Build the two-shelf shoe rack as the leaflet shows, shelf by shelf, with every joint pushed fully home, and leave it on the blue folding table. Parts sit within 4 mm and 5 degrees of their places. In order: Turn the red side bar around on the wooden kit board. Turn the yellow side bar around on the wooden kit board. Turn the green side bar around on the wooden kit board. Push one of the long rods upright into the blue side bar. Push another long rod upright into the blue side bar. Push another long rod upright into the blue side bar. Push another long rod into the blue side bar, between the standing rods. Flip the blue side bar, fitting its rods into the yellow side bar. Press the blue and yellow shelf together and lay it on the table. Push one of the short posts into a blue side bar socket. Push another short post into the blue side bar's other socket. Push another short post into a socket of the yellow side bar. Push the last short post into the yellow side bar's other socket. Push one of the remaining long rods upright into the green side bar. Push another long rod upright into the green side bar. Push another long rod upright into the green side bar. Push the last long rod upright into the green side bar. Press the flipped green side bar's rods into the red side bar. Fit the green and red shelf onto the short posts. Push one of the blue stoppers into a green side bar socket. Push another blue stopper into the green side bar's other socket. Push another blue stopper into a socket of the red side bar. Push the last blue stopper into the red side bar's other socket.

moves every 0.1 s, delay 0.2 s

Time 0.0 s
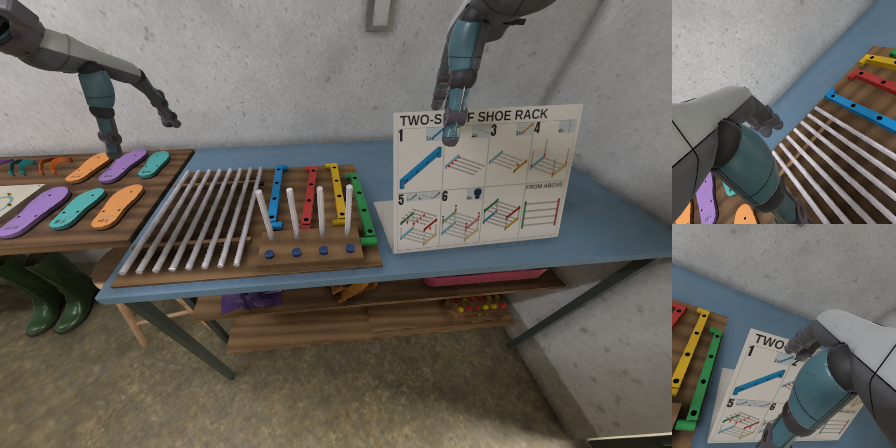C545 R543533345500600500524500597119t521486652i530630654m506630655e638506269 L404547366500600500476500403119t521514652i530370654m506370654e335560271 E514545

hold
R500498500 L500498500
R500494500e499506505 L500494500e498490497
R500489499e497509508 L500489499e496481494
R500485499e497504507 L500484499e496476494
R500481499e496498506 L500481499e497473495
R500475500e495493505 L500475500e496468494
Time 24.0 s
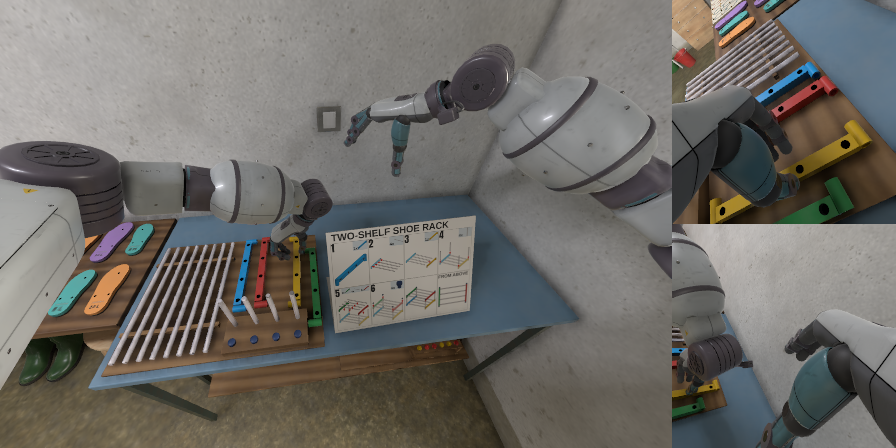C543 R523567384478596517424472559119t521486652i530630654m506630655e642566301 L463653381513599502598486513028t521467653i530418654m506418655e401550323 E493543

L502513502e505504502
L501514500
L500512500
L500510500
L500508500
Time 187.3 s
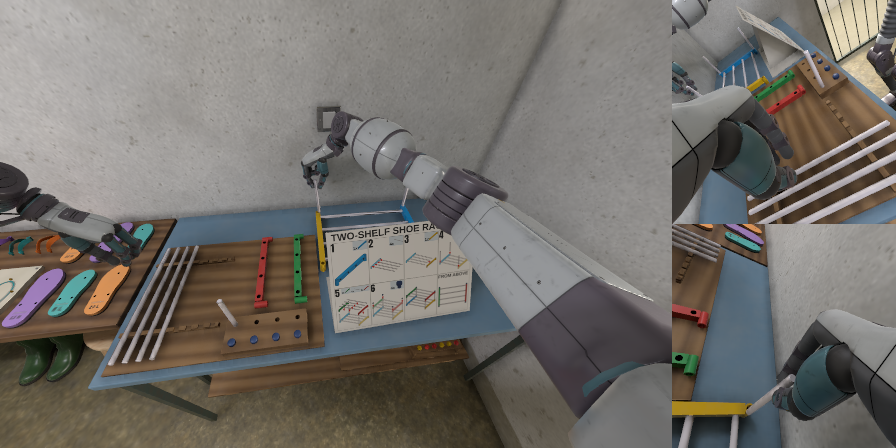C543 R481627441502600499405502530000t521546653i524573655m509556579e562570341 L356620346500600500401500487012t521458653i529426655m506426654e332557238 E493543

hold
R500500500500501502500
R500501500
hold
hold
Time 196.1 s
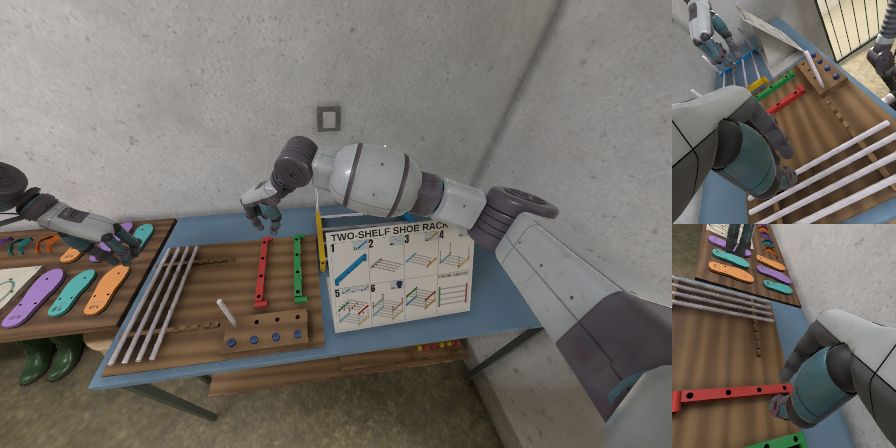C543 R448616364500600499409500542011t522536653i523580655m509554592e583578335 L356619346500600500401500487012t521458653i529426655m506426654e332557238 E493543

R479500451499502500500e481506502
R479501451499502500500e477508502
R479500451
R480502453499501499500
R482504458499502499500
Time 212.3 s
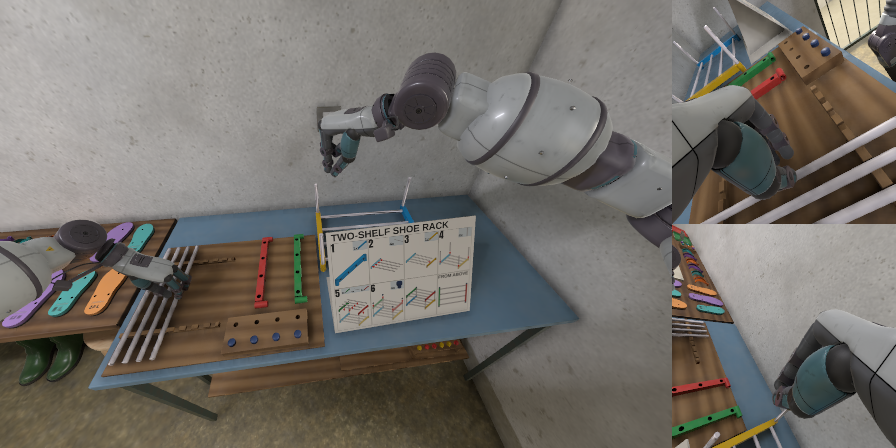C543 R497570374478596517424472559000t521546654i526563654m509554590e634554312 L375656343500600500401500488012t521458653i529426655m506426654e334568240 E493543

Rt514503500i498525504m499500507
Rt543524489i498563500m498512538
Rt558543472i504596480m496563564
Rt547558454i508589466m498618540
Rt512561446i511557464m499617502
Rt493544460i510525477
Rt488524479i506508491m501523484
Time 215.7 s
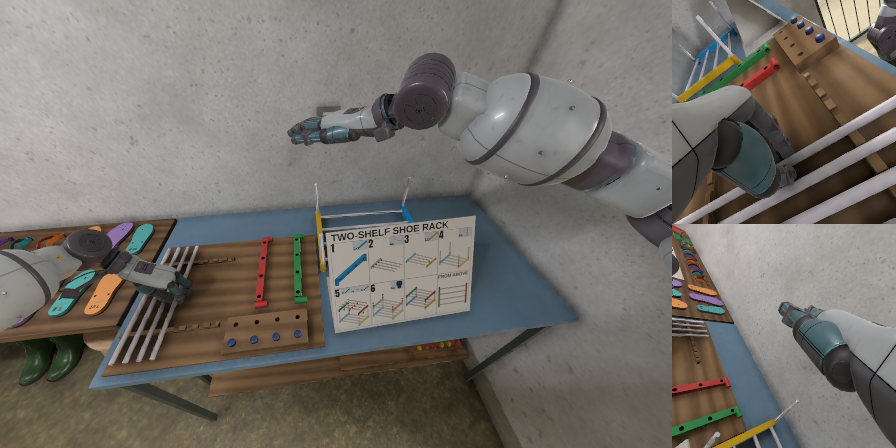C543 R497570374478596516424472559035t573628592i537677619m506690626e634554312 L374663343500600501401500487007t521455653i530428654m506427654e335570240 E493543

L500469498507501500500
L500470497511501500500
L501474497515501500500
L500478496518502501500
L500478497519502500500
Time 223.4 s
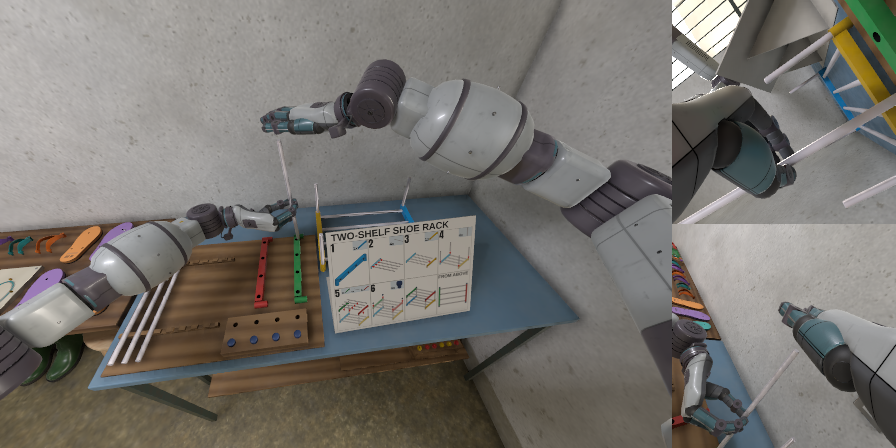C543 R482568385473594522426465558035t573628592i537677619m506690626e621557322 L460619403562499579421499562007t522455653i530428655m506427654e363597276 E493543

R526494479496500496500
R516496487
R506499495
R501500499
R500501501499500499500
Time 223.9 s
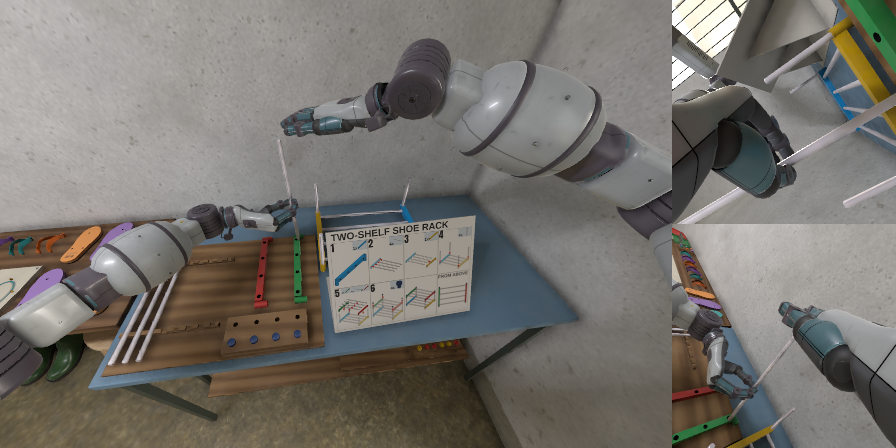C543 R494565375478596518424471559035t573628592i537677619m506690626e631552315 L460619403562499579421499562007t522455653i530428655m506427654e362597276 E493543

hold
R500500500
Lt501485495i500511496
hold
R500500499
R499500499
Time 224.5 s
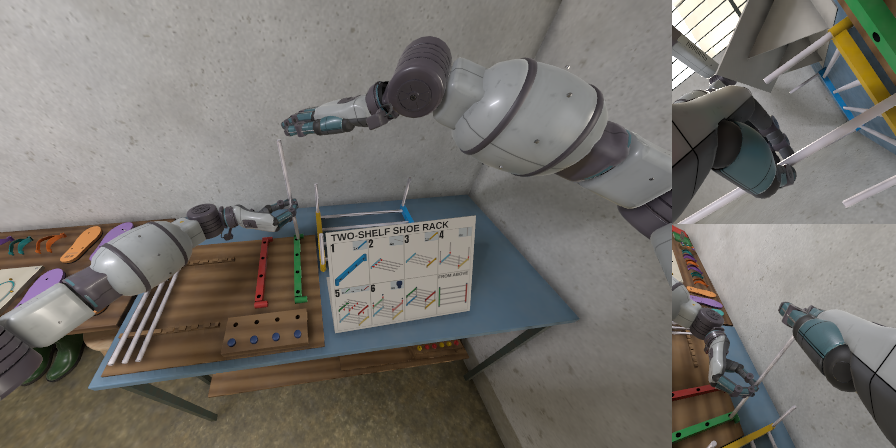C543 R494565375478596517424472559035t573628592i537677619m506690626e631552315 L460619403562499579421499562007t522455653i530428655m506427654e363597276 E493543

hold
hold
hold
L499500500
L498500500
L498501500
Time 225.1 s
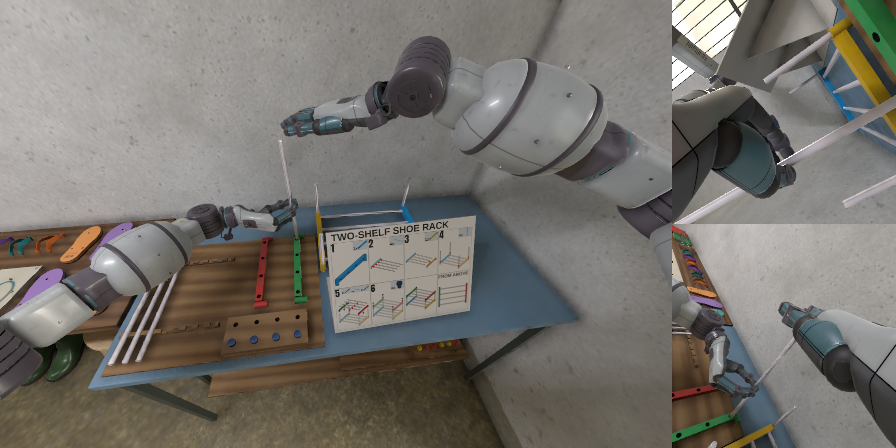C543 R494565374478596517424472559035t573628592i537677619m506690626e631552315 L460619403562499579421499562007t522455653i530428655m506427654e363597276 E493543

hold
L499501499
hold
L500500500
hold
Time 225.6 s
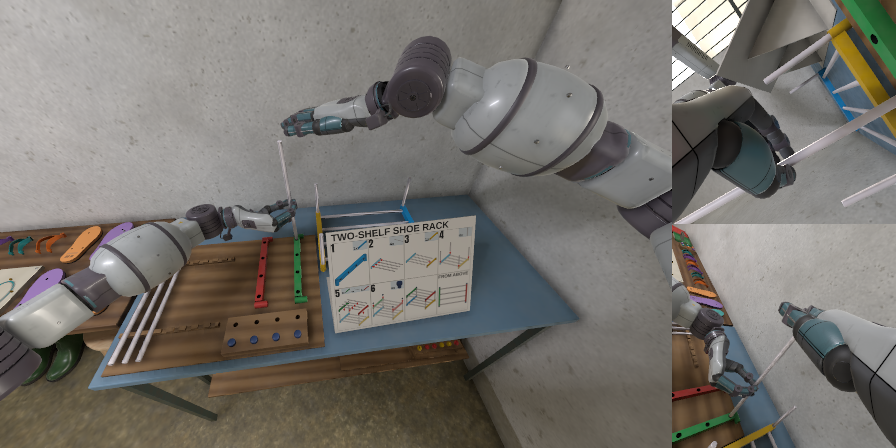C543 R494565374478596517424472559035t573628592i537677619m506690626e631552315 L459620402562499579421499562007t522455653i530428655m506427654e362597275 E493543

R499501501
R493503506501500501500 L500501500
R484505513502500502500
R473508521502500503500 L500502501
R465511529503500504500
R460513532504500505500e469513520 L499502501
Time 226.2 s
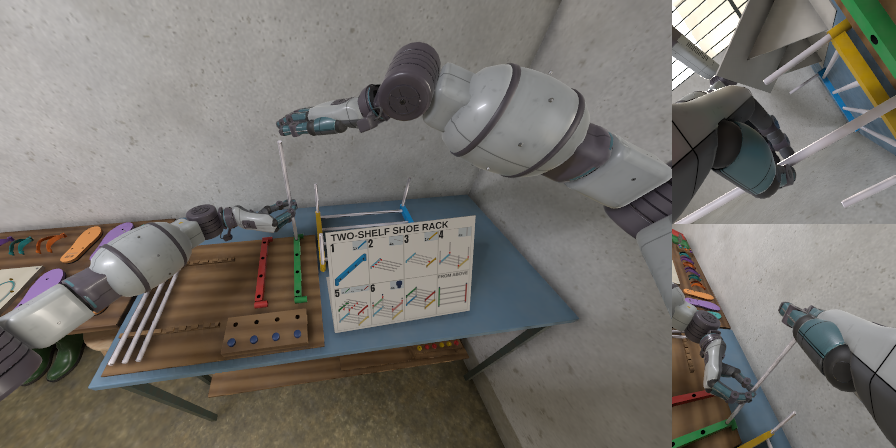C543 R487567380476595519425469559035t573628592i537677619m506690626e625555320 L459620403562499579421499562007t522455653i530428655m506427654e362597276 E493543

R460513532504500505500 L500502500
R461512531505500505500
R462511531505500505500 L500500499
R462512530505500505500 L500502500
R464514528504500505500
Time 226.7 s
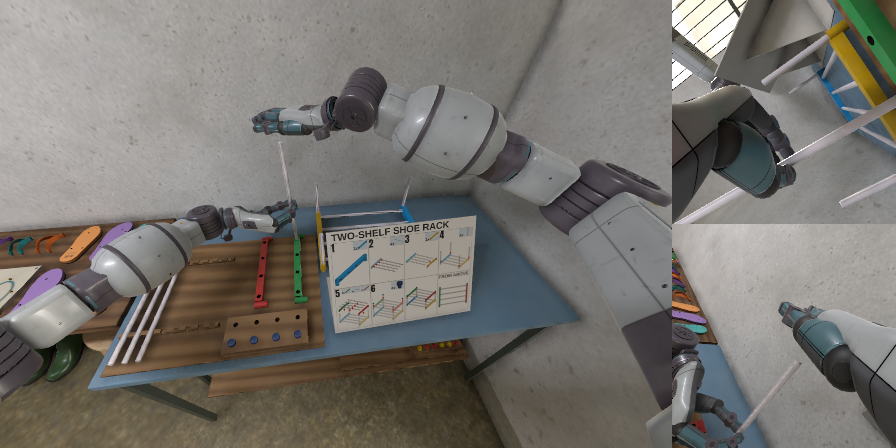C543 R466573397468591525428460556035t573628592i537677619m506690626e607562330 L459621403562499579421499562007t522455653i530428655m506427654e363597275 E493543

R474519521503500504500 L500502500
R486521512e489513501
R496518504e497510498
R500513501501501501500e501508497 L501500499
R501507500
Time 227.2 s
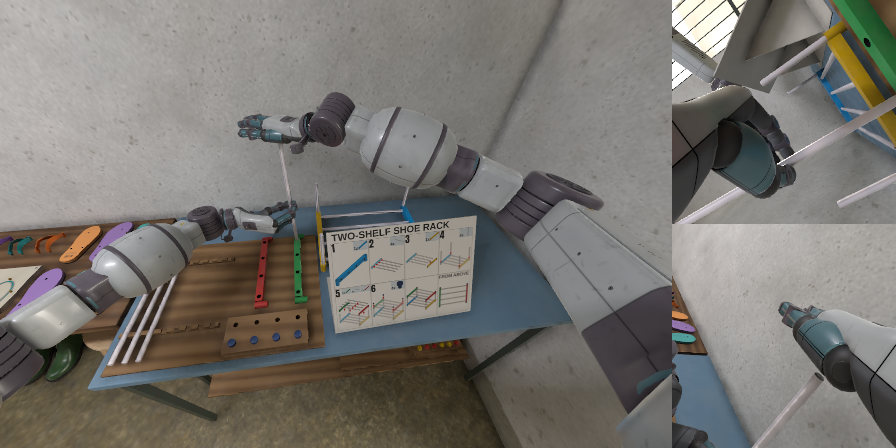C543 R454583407464589528430454554035t573628592i537677619m506690626e596569333 L459621403562499579421499562007t522455653i530428655m506427654e363597275 E493544

hold
hold
hold
R500503500 L500501500
R500506500 L500503500
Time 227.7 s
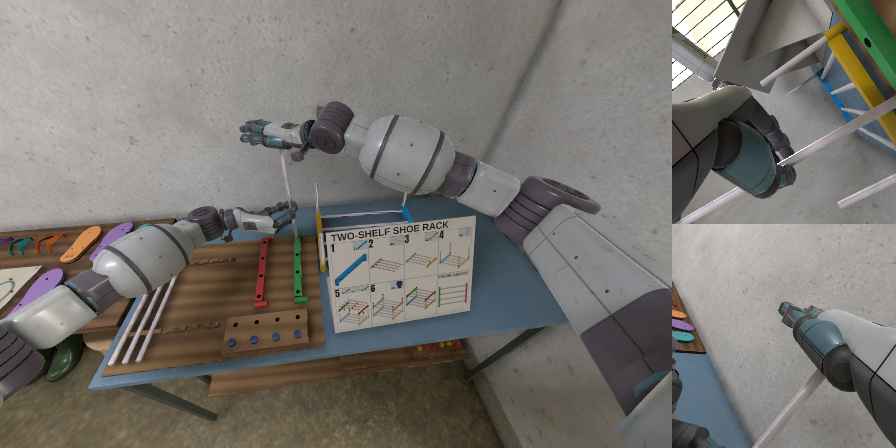C543 R454585407463588529430453554035t573628592i537677619m506690626e596570332 L459622403562499579421499562007t521455653i530428655m506427654e363598275 E493543

R500511500 L500505500
R500514500 L500505500
R500515500 L500505500
R500514500 Lt501489496i499508497m500504498
R500514500 L500502500t500496499i500503499m500501499
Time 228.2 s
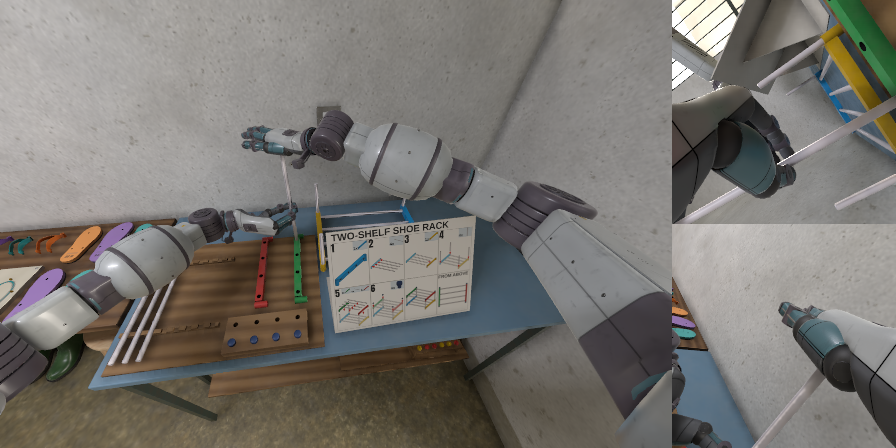C543 R454590407463588529430453554035t573628592i537677619m506690626e596574331 L459624403562499579421499562007t521455653i530428655m506427654e364599275 E493543

R500513500 Lt500501500i500499500m500499500
R500514500 L500500500
R500517501500500500500 Li500499500m500499500
R499519502 Lt499500500i500499500m500499500
R499521502 Lt499502500i500497500m500497500
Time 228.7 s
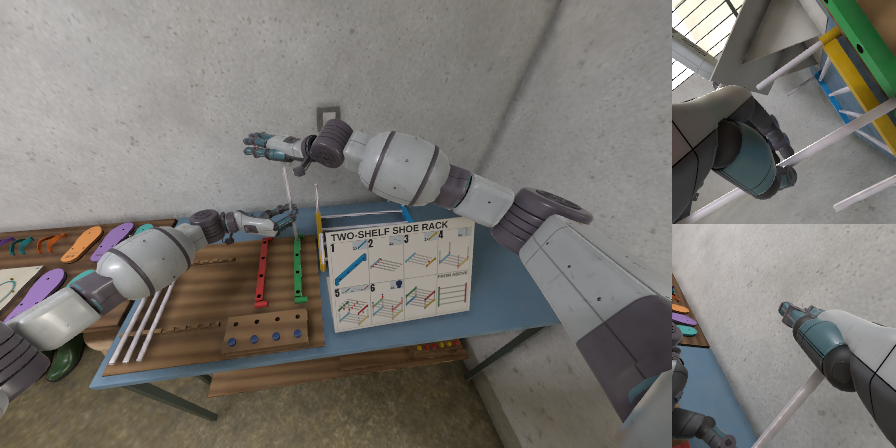C543 R454593407463588529430453554035t573628592i537677619m506690626e596576332 L459625403562499579421499562011t522457653i530426655m506426654e364599276 E493543

R500522502 Lt499506500i500494500m500495500
Lt499506500i500495500
hold
Lt500501500
hold
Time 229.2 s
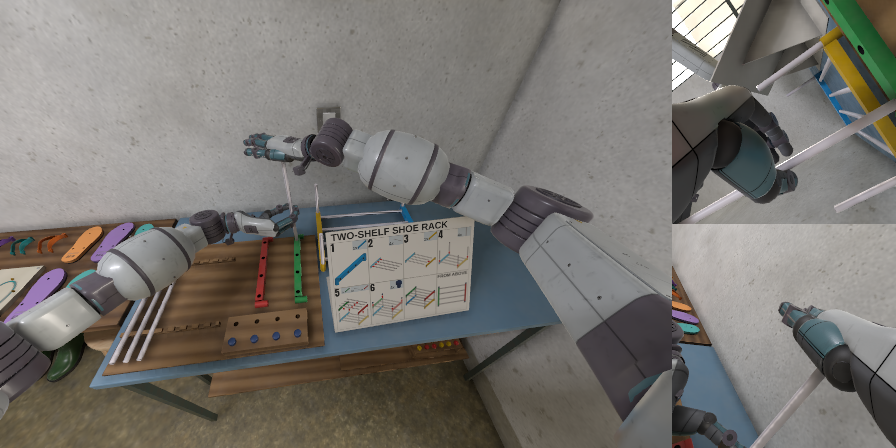C543 R455594407464589528429455554035t573628592i537677619m506690626e596575332 L459625403562499579421499562023t521464653i530421655m506421654e364599276 E493543

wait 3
L499500505
L499500506
hold
hold
R499520503 L499501502
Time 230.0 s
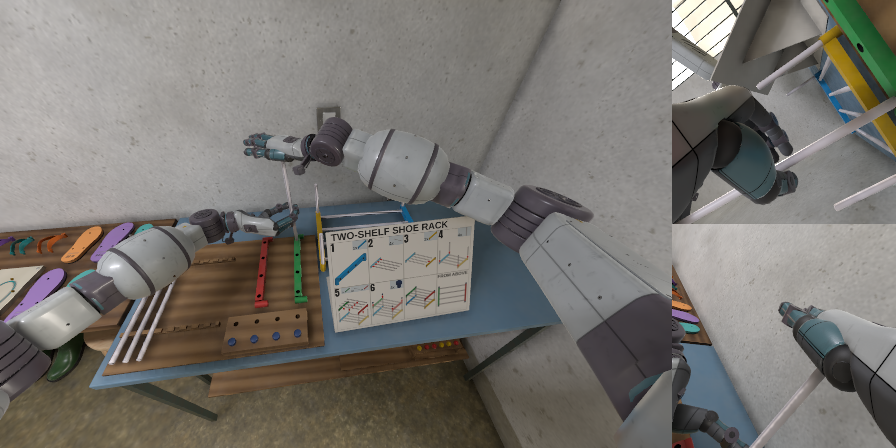C543 R455593407465589528429455554035t573628592i537677619m506690626e596575332 L459624404562499579421499562022t521463653i530421655m506421654e364599277 E493543

R499514502 L495501496
R499504502 L489502489499500500500
R498484502e502494501 L479502481497499500500
R499464501e503482504 L471501474494498501500t500498500i500503500m500501500
R505453493501500501500 L467502472489496503500t500495500i500505500m500505500
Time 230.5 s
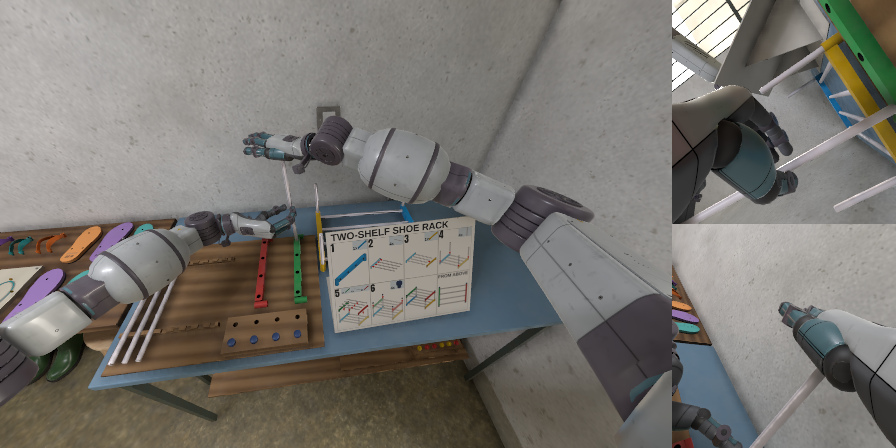C543 R454591406464589528430455555035t573628592i537677619m506690626e596573331 L455625398561501579421500561022t521463653i530421655m506421654e359598270 E493543

R512460484 L467505473485494504500e472471474
R522473474499500498500 L468506476483494504500t501496499i500503499m500501500e474469477
R530485466497500497500 L468507479483494505500t501500500i500501500m500501500e477469479
R534493462496500496500 L468509480482494505500t500498500i500503500e480470481
R535493459496499496500 L468506481482493505500t500493498i500506498m500503499
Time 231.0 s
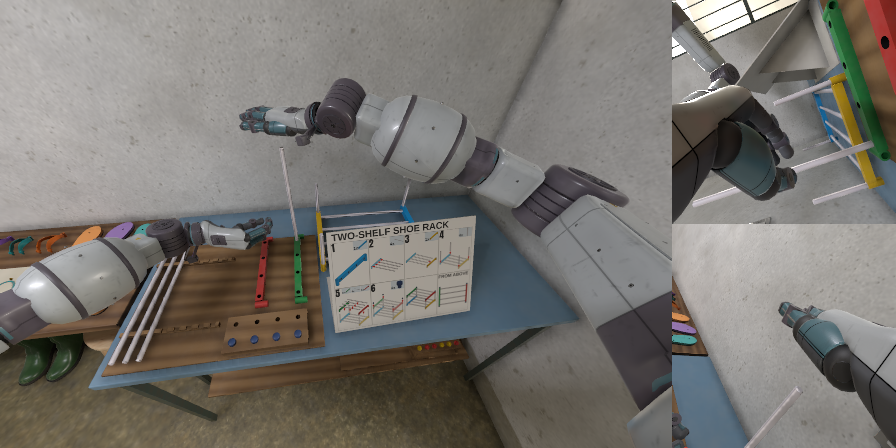C543 R463573396466590527429456555035t573628592i537677619m506690626e606564330 L436628385551526582414509551013t522458653i530426654m506424654e345583256 E493543

R535493457496499496500 L467506480482493505500t500501500i500500499m500501500
R535494457496500495500 L467507479482494505500t500502500i500498500
R535494457496500495500e534484479 L468507480482494505500
R535494458496500495500 L468507481482493505500t500501501
R535493460495500496500 L468506481482493505500
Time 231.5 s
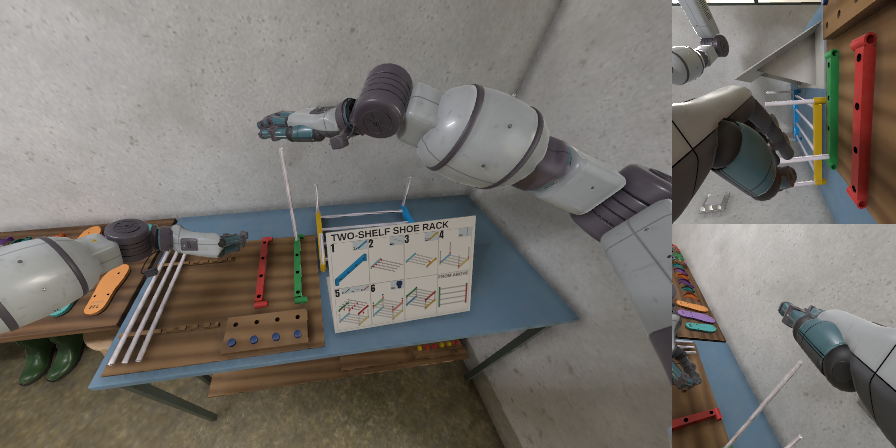C543 R482568374472593523426464557035t573628592i537677619m506690626e625558320 L418632374537556574408515535011t522458653i530426654m506426654e336568247 E493543

R532494463495499496500 L467508481482494505500
R524496472497499496500 L467507482482494505500
R514498482498500497500 L467507482482493505500
R506500492 L467508483482493505500
L467508483482493505500
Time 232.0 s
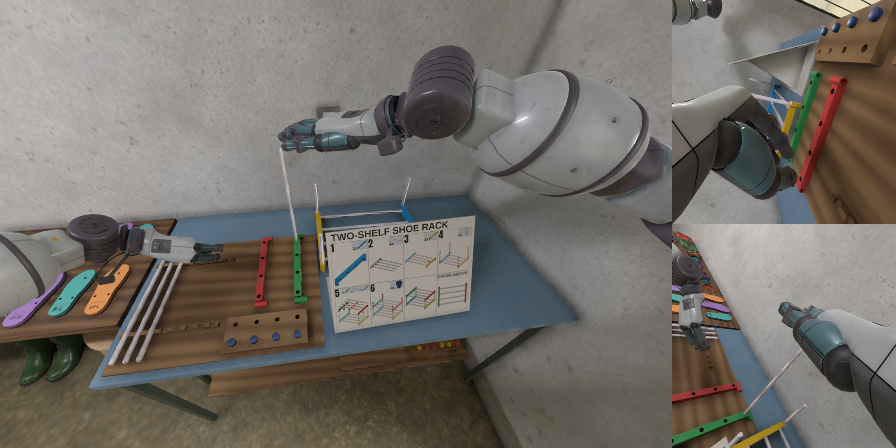C543 R496565356478596518424471559035t573628592i537677619m506690626e637553309 L399636363522580555403515517012t522458653i530426654m506426654e332558241 E493543

L467508483482493505500
L467507483482493505500
L468508482482493505500
L468508483482493505500
L468509483482493505500e500494504
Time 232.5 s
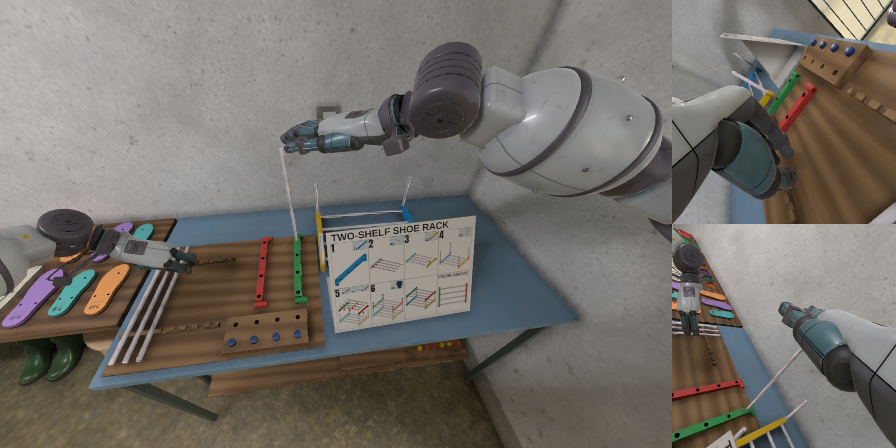C543 R497565356478596518424472559035t573628592i537677619m506690626e638552309 L381641352509595528400510500012t522458653i530426654m506426654e331553238 E493543

L469511484483494505500e501495507
L475518487486495504500
R500500500 L482524491490496503500
L491526495494498502500
L497520499
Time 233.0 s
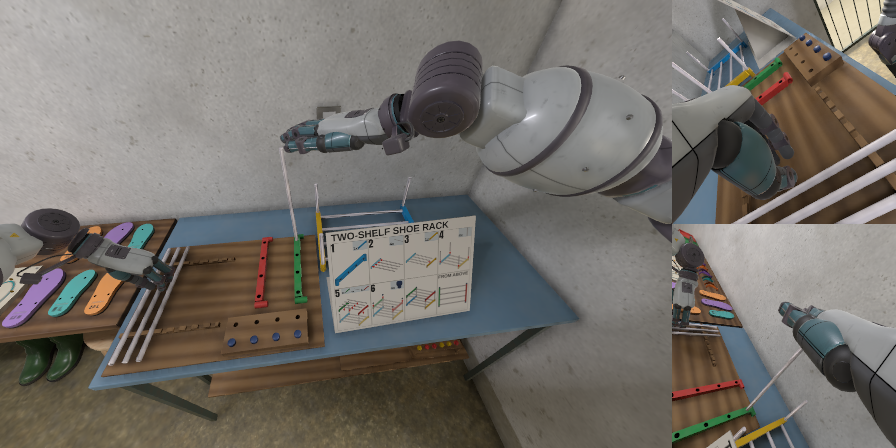C543 R497565356478596518424472559035t573628592i537677619m506690626e638552309 L366649343501600502401501487012t522458653i530426654m506426654e332553241 E493543

L500511500
hold
hold
hold
hold
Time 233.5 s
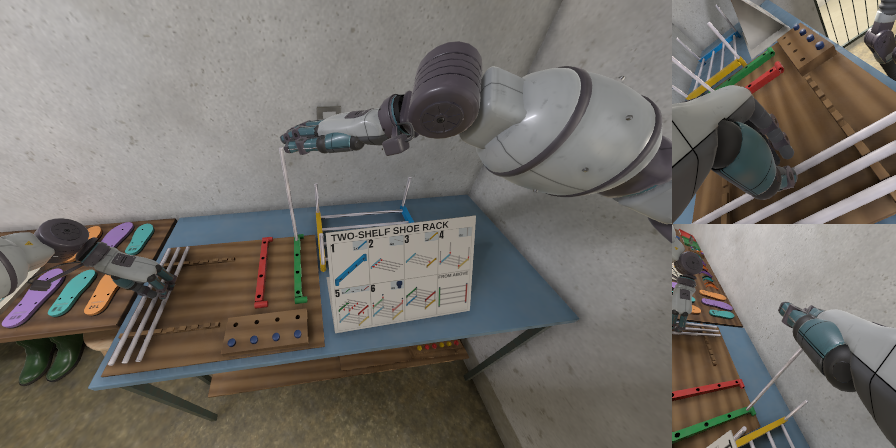C543 R497565356478596518424472559035t573628592i537677619m506690626e638552309 L365654342500600500401500487012t522458653i530426654m506426654e333555243 E493543

hold
hold
L501500498
hold
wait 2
L500501500
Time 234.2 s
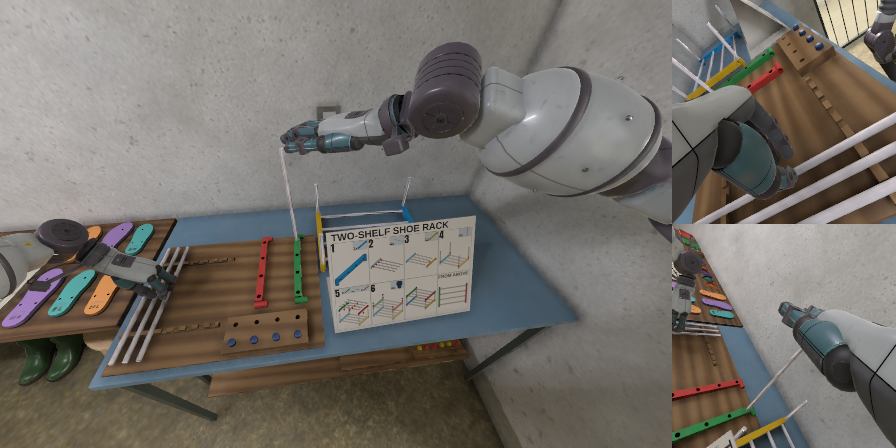C543 R497565356478596518424472559035t573628592i537677619m506690626e638552309 L365654342500600500401500487012t522458653i530426654m506426654e332555242 E493543

hold
L500504500
L500508499
L500513499
L500515500501500500500
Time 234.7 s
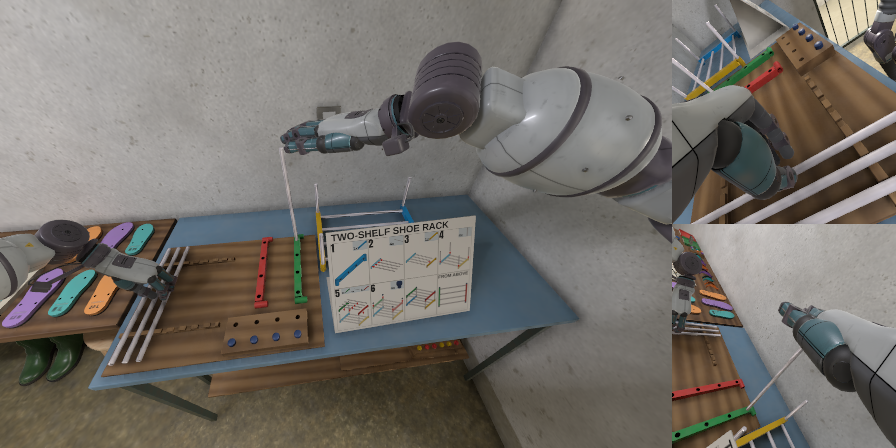C543 R497565356478596518424472559035t573628592i537677619m506690626e638552309 L365656342500600500401500487012t522458653i530426654m506426654e333555243 E493543

L500515500
L500512500
L500508500
L500506500
Lt500502500
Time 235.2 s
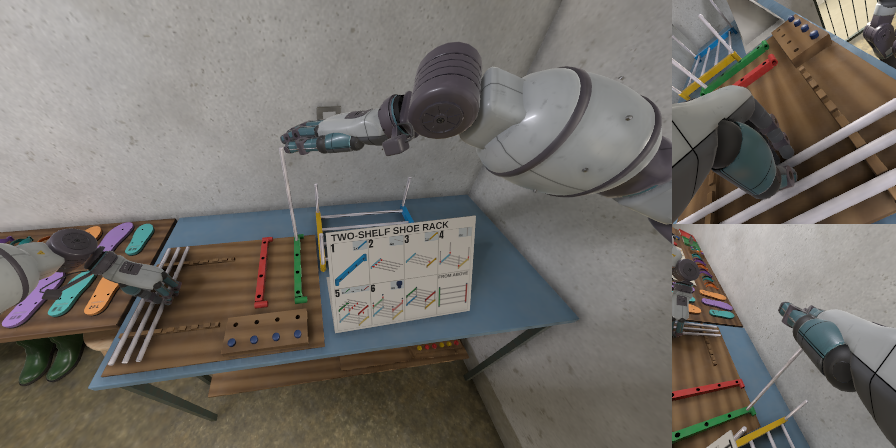C543 R497565356478596518424472559035t573628592i537677619m506690626e638552309 L366663342500600501401500487011t522457653i530426654m506426654e333558244 E493543

hold
Lt500499500i500501500
Lt500492498i500505499m500503499
Lt501487496i500509497m500505498
Lt501485496i499510497
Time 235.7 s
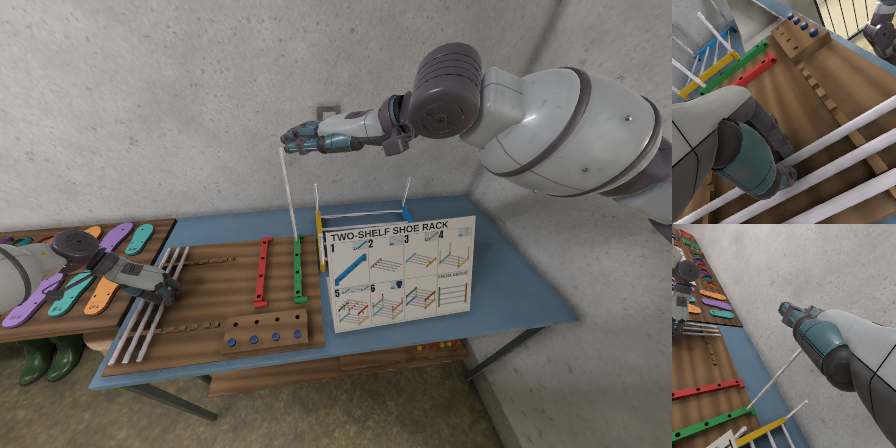C543 R497565356478596517424472559035t573628592i537677619m506690626e637552309 L366663342500600501401500487009t522456653i530426654m506426654e333558244 E493543

Lt501486496m500505498
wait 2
L500494500m501505498
L500486500
L500475500503500500500
L500468498507501500500
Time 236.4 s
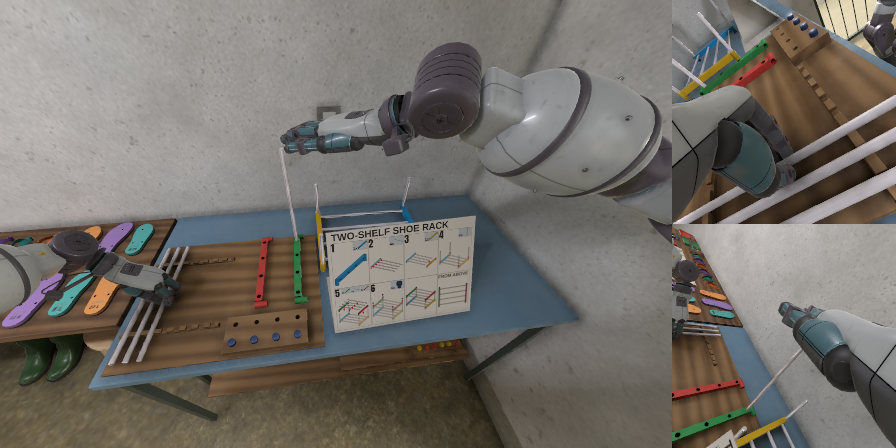C543 R497565356478596517424472559035t573628592i537677619m506690626e638552309 L366661342500600501401500487007t521454653i529427655m506426654e333557243 E493543

L500468497512502500500
L500474496516502500500
L500478496518502500500
L499479497519502500500
L500479497518502500500
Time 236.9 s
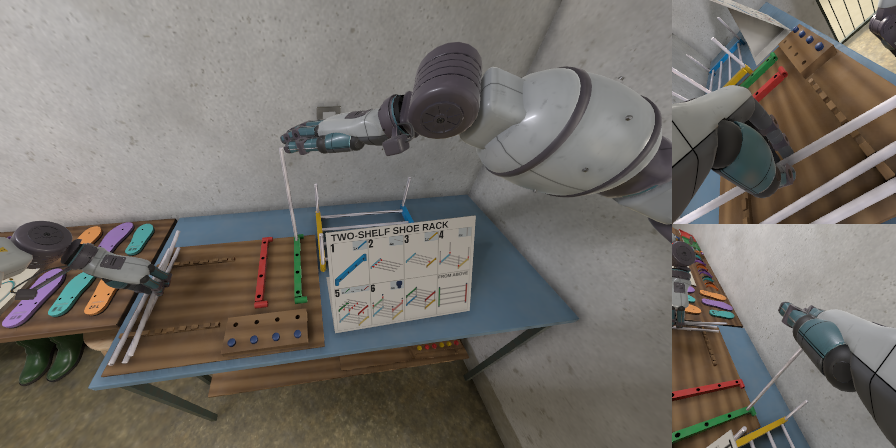C543 R497565356478596517424472559035t573628592i537677619m506690626e638552309 L366647341499598521401501490007t521454653i529427655m506426654e329551228 E493543

L500479497519502499500
L500480496519502499500
L499480496519502500500
L500480497519502500500
L501481498518502500500
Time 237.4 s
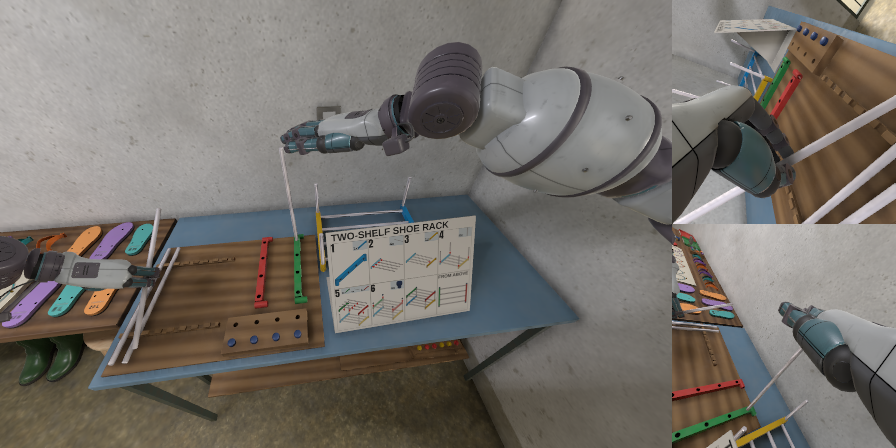C543 R497565356478596517424472559035t573628592i537677619m506690626e638552309 L365635341500585553400504494007t521454653i529427655m506426654e328545210 E493543

L504482500518503500500
L510484502517504499500
L522488506515506498500
L533491512514508498500
L542494517512510497500
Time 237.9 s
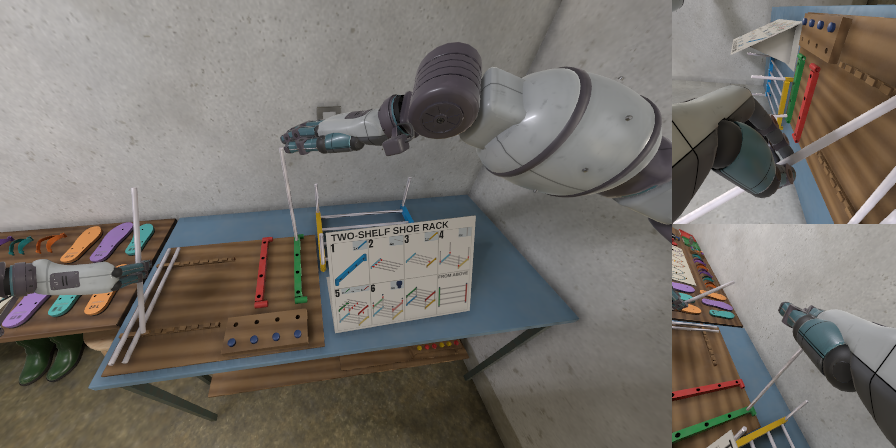C543 R497565356478596517424472559035t573628592i537677619m506690626e638552309 L369624342504563577400505501007t521454653i529427655m506426654e328543203 E493543

L547495519511511497500
L548495519511511497500
L548495519511511497500e500510532
Re501497500 L548496518511511496500
L551493521512512496500
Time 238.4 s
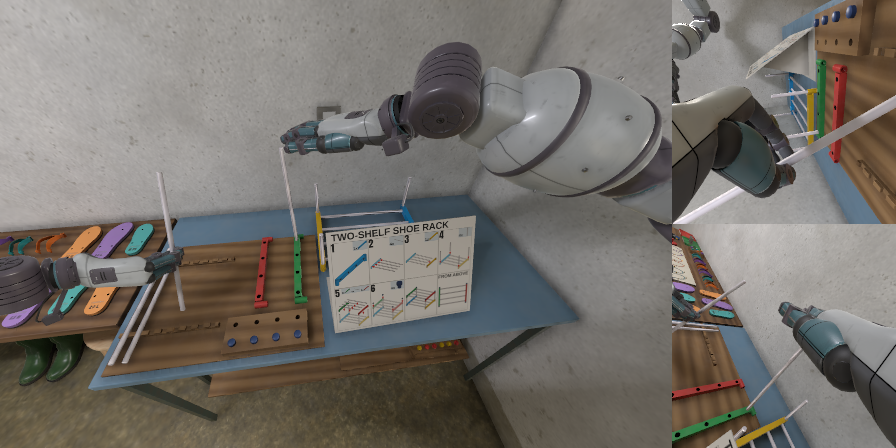C543 R497565356478596517424472559035t573628592i537677619m506690626e638552309 L393620351522545587403508521007t521454653i529427655m506426654e328548216 E493543

L551495521511511497500
L548497519511511497500
L548496519511511497500
L548495519511511497500
L548496520511510497500
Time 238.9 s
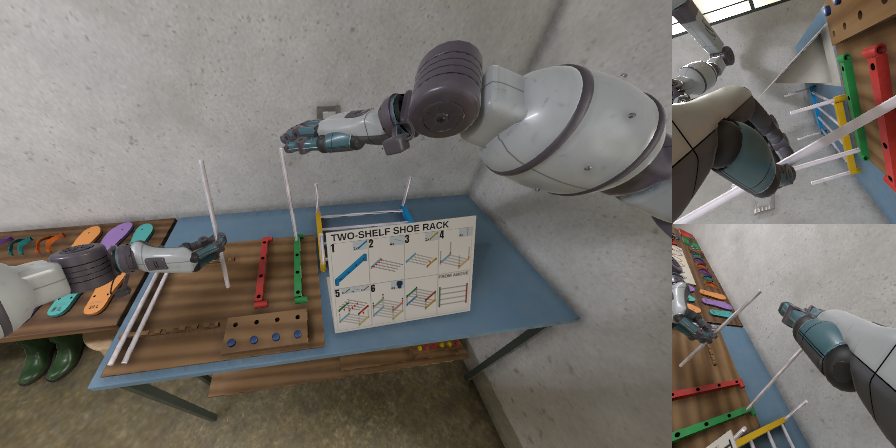C543 R497565355478596518424472559035t573628592i537677619m506690626e638551309 L421616362543524587410507543007t521454653i529427655m506426654e331557236 E493543

L548496520510510496500
L547496520510510497500e518518542
L545496521510510497500e520516542
L539499523507507498500
L533502523504504499500
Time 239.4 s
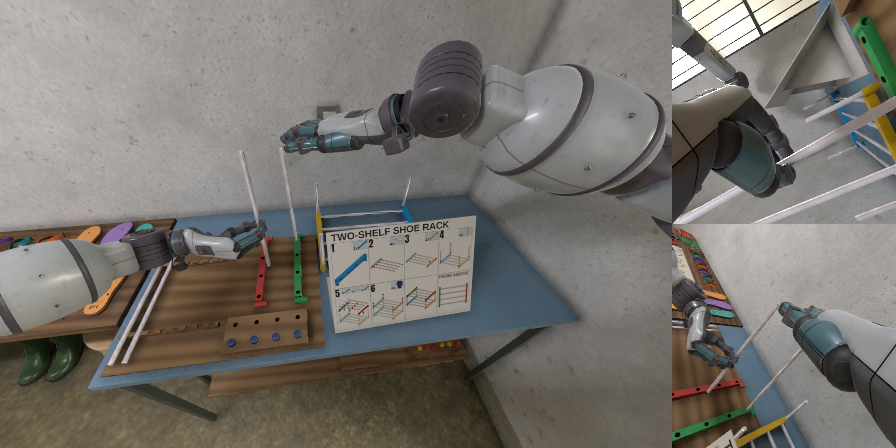C543 R497565356478596518424472559035t573628592i537677619m506690626e638551309 L447613372560505580420502560007t521454653i529427655m506426654e341568259 E493543

L524504521
L516507517
L508510510500500500500
L503511504
L501509501t502487496i500510496m500505498
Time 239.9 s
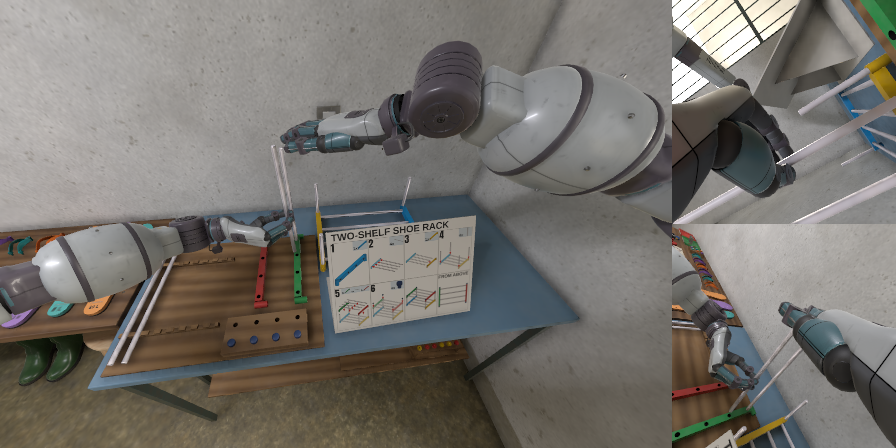C543 R497565356478596518424472559035t573628592i537677619m506690626e638551309 L462615383565500576424500565007t521454653i529427655m506426654e349574272 E493543

L500505500
hold
L500501499
hold
hold
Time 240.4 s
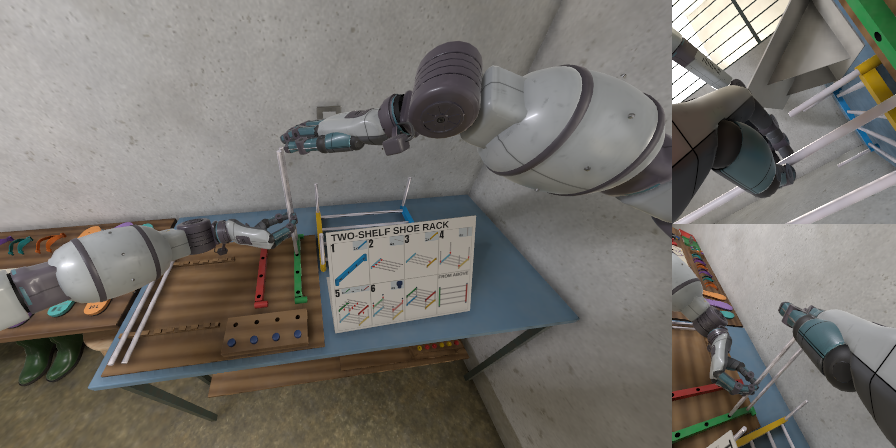C543 R497565356478596518424472559035t573628592i537677619m506690626e638551309 L462618384565500576424500565007t522455653i529427654m506427654e350576272 E493543

hold
hold
R492502506500500501500 L500501501
R483505513501500502500
R472509522502500503500 L499503502
R463511529503500504500 L498504502
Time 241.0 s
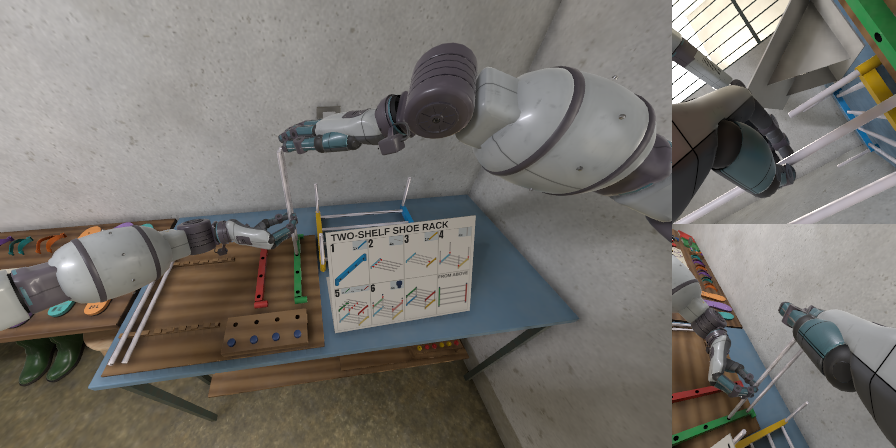C543 R494566358477596518425471559035t573628592i537677619m506690626e635553312 L462619384565500576424500565007t522455653i529427654m506427654e350576273 E493543

R459513532504500505500 L499505501
R459512531505500505500 L500504500
R461511530505500505500e467516519 L500502500
R461512530505500505500e467516517 L500501500
R461512530504500506500e467518515 L500502500
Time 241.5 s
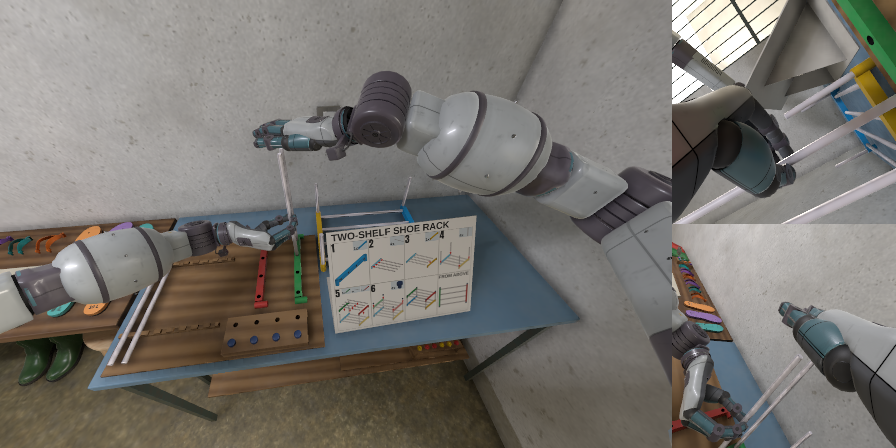C543 R473572375470592523427462557035t573628592i537677619m506690626e618562323 L462620384565500576424500565007t522455653i529427654m506427654e351577273 E493544

R463514529504500505500e468519513 L500503500
R473518521504500504500e477519507 L500503500
R485521512
R495518504 L501501499
R500513501
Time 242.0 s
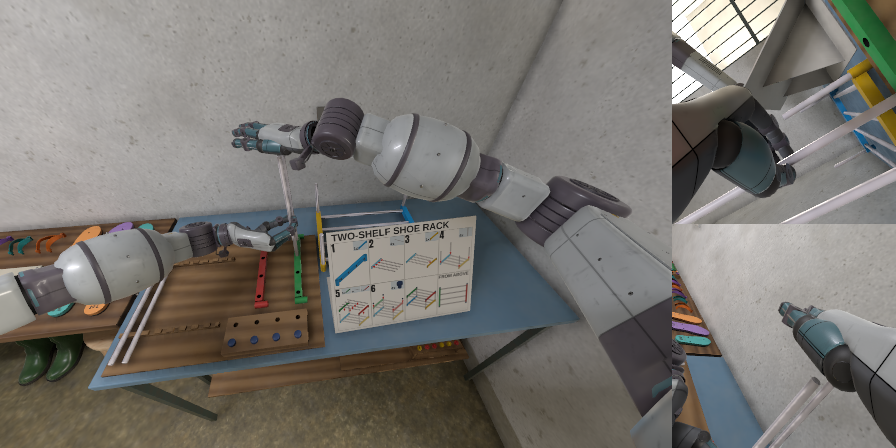C543 R456581387463589528430454554035t573628592i537677619m506690626e604571329 L462622384565500576424500565007t522455653i529427654m506427654e351577272 E493544

R501507500
hold
hold
hold
R500503500 L500501500
